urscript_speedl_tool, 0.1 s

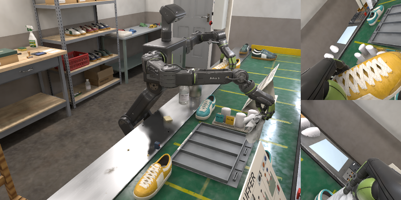R 504 543 972, 14 99 1, 94 -13 -33, 0, tips 5 51 120, 20 37 120, 3 61 131, -13 47 122, -28 49 109. L 513 528 1621, 1 100 0, -48 0 88, 74, tips 15 0 124, 21 -89 125, 4 -88 126, -12 -89 122, -27 -89 109. Base. Camera 837, -1 43 90, 100 1 0

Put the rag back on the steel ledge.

speedl(in_tool([0.229, -0.087, -0.061, 0.28, -0.02, -0.57]), a=5) # right
rq_move(255) # right
set_thumb([0.008, 0.031, -0.031]) # right
set_index([-0.009, -0.018, -0.017]) # right
set_middle([0.005, -0.011, -0.010]) # right
set_ring([0.000, 0.000, 0.000]) # right
set_little([0.000, 0.000, 0.000]) # right
speedl(in_tool([0.000, 0.000, 0.000, 0.00, 0.00, 0.00]), a=5) # left
rq_move(98) # left
set_thumb([0.000, 0.000, 0.000]) # left
set_index([0.000, 0.000, 0.000]) # left
set_middle([0.000, 0.000, 0.000]) # left
set_ring([0.000, 0.000, 0.000]) # left
set_little([0.000, 0.000, 0.000]) # left
set_base([0.000, 0.000, 0.00])
